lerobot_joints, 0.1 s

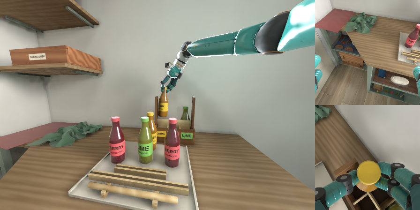R joints 82 77 -63 60 -82 62 -97, 651 -487 292, 58 10 -81, 15 -99 0, 19, tips 0 -17 145, 12 21 146, -12 16 145. L joints 22 71 27 131 -91 78 -79, 417 295 374, 70 -44 -56, -55 -83 -3, 126, tips 0 75 145, 12 -74 147, -12 -74 147. Torso joints 486. Base. Head -39 9. Camera 181 -58 301, 77 -61 -16, -62 -78 0
{"right_j1.pos": 82.1, "right_j2.pos": 76.6, "right_j3.pos": -63.1, "right_j4.pos": 60.3, "right_j5.pos": -82.0, "right_j6.pos": 61.9, "right_j7.pos": -96.8, "right_grip.pos": 15, "right_thumb_x.pos": 0.0, "right_thumb_y.pos": -17.5, "right_thumb_z.pos": 144.6, "right_index_x.pos": 11.5, "right_index_y.pos": 20.6, "right_index_z.pos": 146.1, "right_middle_x.pos": -11.5, "right_middle_y.pos": 16.5, "right_middle_z.pos": 145.4, "left_j1.pos": 21.6, "left_j2.pos": 71.0, "left_j3.pos": 26.7, "left_j4.pos": 130.5, "left_j5.pos": -91.5, "left_j6.pos": 78.1, "left_j7.pos": -78.9, "left_grip.pos": 100, "left_thumb_x.pos": 0.0, "left_thumb_y.pos": 75.1, "left_thumb_z.pos": 145.4, "left_index_x.pos": 11.5, "left_index_y.pos": -74.1, "left_index_z.pos": 146.5, "left_middle_x.pos": -11.5, "left_middle_y.pos": -74.1, "left_middle_z.pos": 146.5, "t1.pos": 485.9, "forward.pos": 0.0, "left.pos": 0.0, "turn_left.pos": 0.0, "pan.pos": -38.5, "tilt.pos": 9.3}

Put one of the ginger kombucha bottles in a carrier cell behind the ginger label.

{"right_j1.pos": 82.9, "right_j2.pos": 73.3, "right_j3.pos": -62.3, "right_j4.pos": 52.9, "right_j5.pos": -80.3, "right_j6.pos": 63.4, "right_j7.pos": -105.1, "right_grip.pos": 3, "right_thumb_x.pos": 0.0, "right_thumb_y.pos": 1.5, "right_thumb_z.pos": 136.1, "right_index_x.pos": 11.5, "right_index_y.pos": 2.1, "right_index_z.pos": 139.6, "right_middle_x.pos": -11.5, "right_middle_y.pos": 4.0, "right_middle_z.pos": 140.8, "left_j1.pos": 21.4, "left_j2.pos": 70.9, "left_j3.pos": 26.8, "left_j4.pos": 130.6, "left_j5.pos": -91.4, "left_j6.pos": 78.1, "left_j7.pos": -79.0, "left_grip.pos": 100, "left_thumb_x.pos": 0.0, "left_thumb_y.pos": 75.2, "left_thumb_z.pos": 145.4, "left_index_x.pos": 11.5, "left_index_y.pos": -74.1, "left_index_z.pos": 146.5, "left_middle_x.pos": -11.5, "left_middle_y.pos": -74.1, "left_middle_z.pos": 146.5, "t1.pos": 486.2, "forward.pos": 0.1, "left.pos": 0.2, "turn_left.pos": 0.0, "pan.pos": -38.4, "tilt.pos": 9.4}
